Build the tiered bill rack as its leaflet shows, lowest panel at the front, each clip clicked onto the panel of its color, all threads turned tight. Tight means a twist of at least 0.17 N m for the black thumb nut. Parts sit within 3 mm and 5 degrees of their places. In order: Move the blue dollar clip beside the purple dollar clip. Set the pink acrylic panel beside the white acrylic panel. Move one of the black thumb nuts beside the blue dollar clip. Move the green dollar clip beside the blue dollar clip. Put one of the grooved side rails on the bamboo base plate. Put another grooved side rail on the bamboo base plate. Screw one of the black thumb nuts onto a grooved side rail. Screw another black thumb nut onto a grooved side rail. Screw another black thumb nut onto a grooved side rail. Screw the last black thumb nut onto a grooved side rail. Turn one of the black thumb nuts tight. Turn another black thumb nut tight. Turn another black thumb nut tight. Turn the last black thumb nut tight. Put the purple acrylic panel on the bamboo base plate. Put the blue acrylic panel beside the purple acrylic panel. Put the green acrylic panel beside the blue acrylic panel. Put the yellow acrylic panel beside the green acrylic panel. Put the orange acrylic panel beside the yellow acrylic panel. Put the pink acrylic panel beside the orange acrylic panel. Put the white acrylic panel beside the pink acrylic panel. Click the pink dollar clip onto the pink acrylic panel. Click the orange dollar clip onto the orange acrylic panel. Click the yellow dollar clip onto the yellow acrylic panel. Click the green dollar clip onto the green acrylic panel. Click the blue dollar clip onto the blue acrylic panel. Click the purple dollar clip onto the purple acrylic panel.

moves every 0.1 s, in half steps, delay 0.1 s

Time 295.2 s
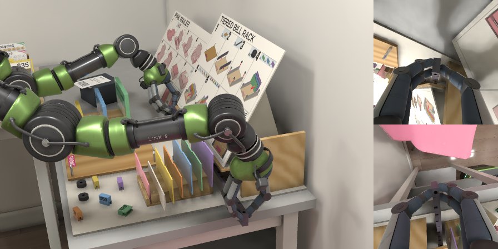C524 R524661488485599502405486474007t500487644i512511646m488511646e430603487 L479656633532580448577510563007t500513644i512489646m488489646e369627618

R520480367502500498500
R504462386
R485442408
R465418441500498500500
R449400470498494500500
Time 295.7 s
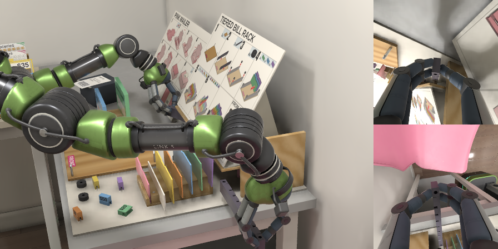C524 R527654462485599502405487473007t500487644i512511646m488511646e433596475 L479656633532580448577510563007t500513644i512489646m488489646e369627618

R436390498498488500500
R427392523498484500500
R419406553500476502500
R418424579500470502500
R420450609502460502500
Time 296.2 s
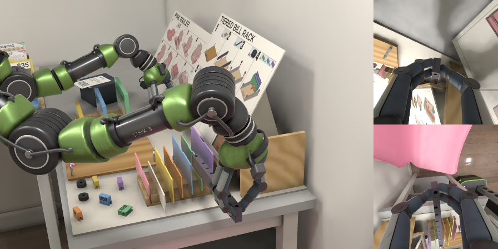C524 R513632465486599499408487463007t500487644i512511646m488511646e425607478 L479656633532580448577510563007t500513644i512489646m488489646e369627618

R425470632502454502500
R429486649502448502500
R432492657500446502500
R432496659500444502500
R432498661502444502500
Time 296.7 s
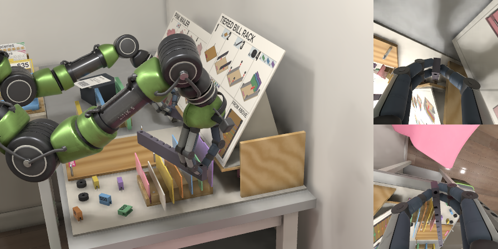C524 R498627493488599494427487433007t500487644i512511646m488511646e418616491 L479656633532580448577510563007t500513644i512489646m488489646e369627618

R434502659502440502500
R434506657502438500500
R437506655504438497500
R437508653507440493500
R439510650507440491500
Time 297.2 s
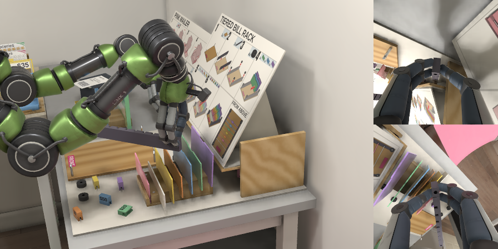C524 R484628527493599490464488408007t500487644i512511646m488511646e411621505 L479656633532580448577510563007t500513644i512489646m488489646e369627618

R440514644507442491500
R446522632505444495500
R451534617500448500500
R458550600495452505500
R466562582493458507500
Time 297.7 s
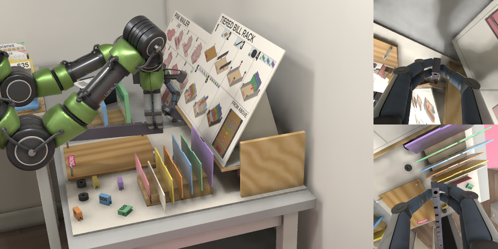C524 R473633557502600491505491401007t500487644i512511646m488511646e405623517 L479656633532580448577510563007t500513644i512489646m488489646e369627618

R475564559493466507500
R481558540493474507500
R489546523
R493536511
R498524502
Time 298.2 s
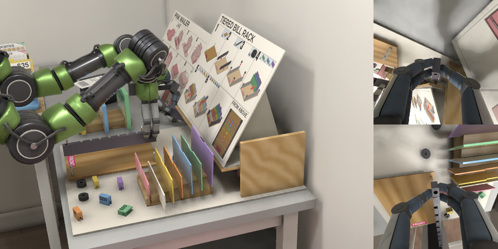C524 R469645568500599486526486404007t500487644i512511646m488511646e404623521 L479656633532580448577510563007t500513644i512489646m488489646e369627618

R498514498
R498504498500500502500
hold
hold
Rt500530484i500471483m500469480
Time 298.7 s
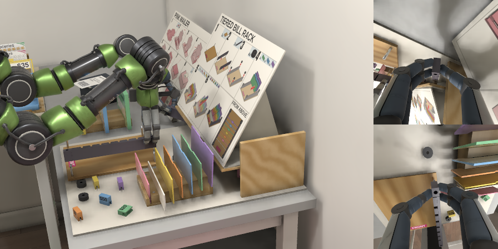C524 R468649568499599486527486405007t500487644i512511646m488511646e403623521 L479656633532580448577510563007t500513644i512489646m488489646e369627618

hold
hold
hold
Rt500532482i500473485m500471482
hold
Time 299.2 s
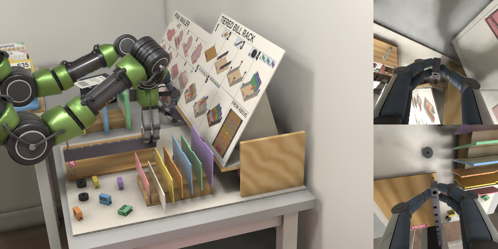C524 R468649568499599486527487405007t500486645i512510645m488510645e403623521 L479656633532580448577510563007t500513644i512489646m488489646e369627618

hold
R498498498502500500500
R500500496504500502500
R503502494508500503500
R503502494510500503500
R503502494512500503500
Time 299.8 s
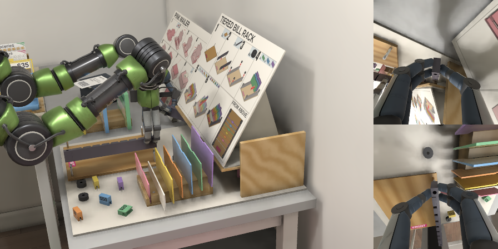C524 R469650568498599489527490404007t500486645i512510645m488510645e403624519 L479656633532580448577510563007t500513644i512489646m488489646e369627618

R500502496510500503500
R500502496
R500504498
R498508498
R498512498
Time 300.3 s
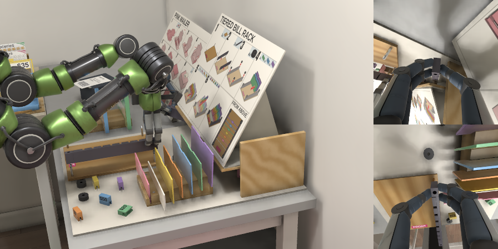C524 R469651567497600494527495404007t500486645i512510645m488510645e403624518 L479656633532580448577510563007t500513644i512489646m488489646e369627618

R498512498
R498508498
R500504500
hold
R498498500
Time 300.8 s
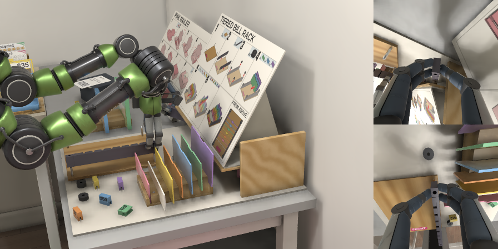C524 R470653567497600494527495404007t500486645i512510645m488510645e403624518 L479656633532580448577510563007t500513644i512489646m488489646e369627618

R494498499
R494498497
R497498496
hold
R498498498
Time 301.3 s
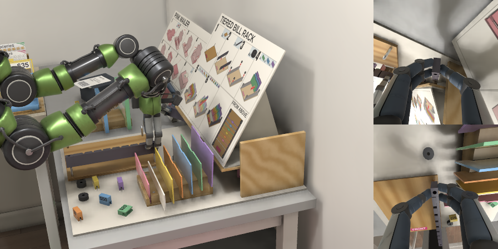C524 R469653567497600494527495404007t500486645i512510645m488510645e402625518 L479656633532580448577510563007t500513644i512489646m488489646e369627618

R498500500
R498504500t500533481i500474486
R498506500
R498508498
hold
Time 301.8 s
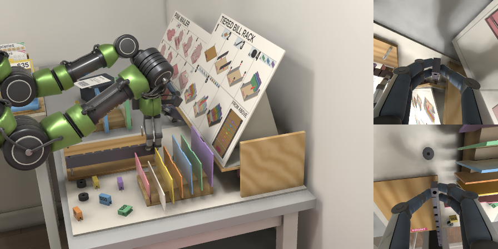C524 R469654567497600494527495404007t500486645i512510645m488510645e402625517 L479656633532580448577510563007t500513644i512489646m488489646e369627618

R498504498
hold
hold
hold
hold
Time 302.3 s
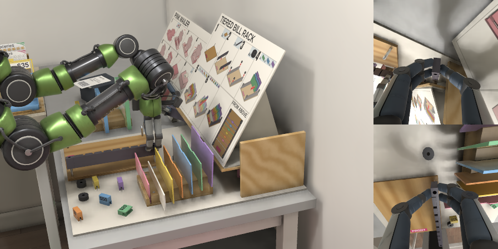C524 R469655567497600494527495404007t500486645i512510645m488510645e402625517 L479656633532580448577510563007t500513644i512489646m488489646e369626618

hold
hold
hold
R498500500502500500500
R498506500
R498514500502500502500
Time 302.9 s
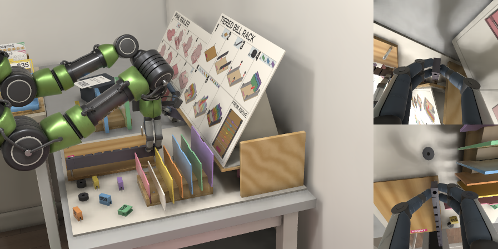C524 R469655567497600494527495404007t500486645i512510645m488510645e402625517 L479656633532580448577510563007t500513644i512489646m488489646e369627618

R498520498502500502500
R498522498
R498520500502500500500
R498512500
R498508500
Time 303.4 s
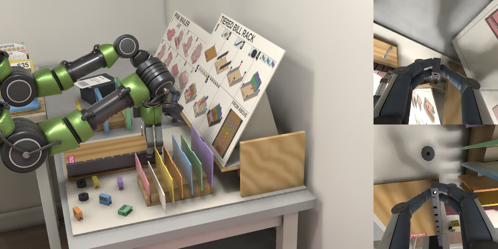C524 R469659567496600495527497404007t500486645i512510645m488510645e401626517 L479656633532580448577510563007t500513644i512489646m488489646e369627618

hold
hold
R498498500
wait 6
Rt500533480i500475487
Rt500520491i500485494m500483492
Rt500502499i500498499m500498499
Rt500499500i500501500m500501500
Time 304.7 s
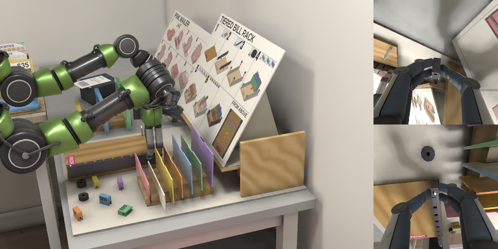C524 R469660567496600496527497404009t500486645i512511646m488511646e401626516 L479656633532580448577510563007t500513644i512489646m488489646e369627618

Rt500497500i500502500m500502500
Rt500497500i500503500m500503500
Rt500494500i500506500m500506500
Ri500507500m500507500
hold
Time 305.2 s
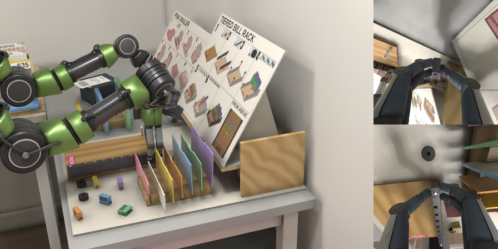C524 R469660568496600496527497404018t500481645i512516646m488516646e401626516 L479656633532580448577510563007t500513644i512489646m488489646e369627618

hold
hold
R498496500
R498488500i500501500
R498472500500502500500
R500450498500506498500
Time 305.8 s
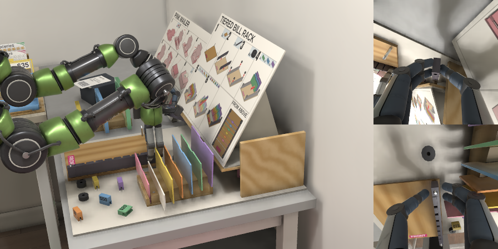C524 R469659568496600495527497404026t500478645i512521646m488521646e401626517 L479656633532580448577510563007t500513644i512489646m488489646e369627618

R501428488502514498500 L497498496
R504410470502524498500 L494502487
R505404446500534498500 L487506472498502498500
R508410418500542498500 L480508453498506498500
R511430397500546498500 L474506434498510498500
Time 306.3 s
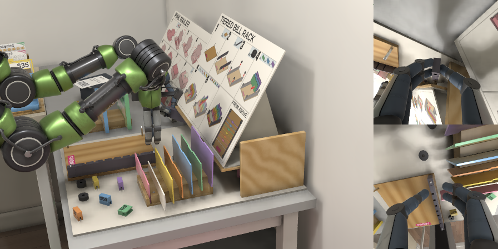C524 R470642562497600497511497401026t500478645i512521646m488521646e403625514 L478657630532579448577510563007t500513644i512489646m488489646e367628617

R513454379500546498500 L473502420500512500500
R514474371500544498500 L481500407500512500500
R515488365500542498500 L493498390500510500500
R515496363500542498500 L508500370498502500500
R515498361500542498500 L524498352498490500500
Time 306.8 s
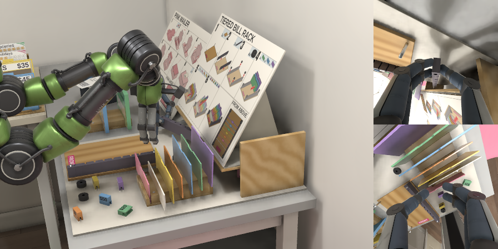C524 R474634535498600499477498403026t500478645i512521646m488521646e401628503 L474658611528579446582510556007t500513644i512489646m488489646e363632609

R515500361500544498500 L537498343498480500500
R515500363498550498500 L548498351498474498500
R513510375498552498500 L548498375498476498500
R511522397499550496500 L537496412500482498500
R507536426500542496500 L524496449
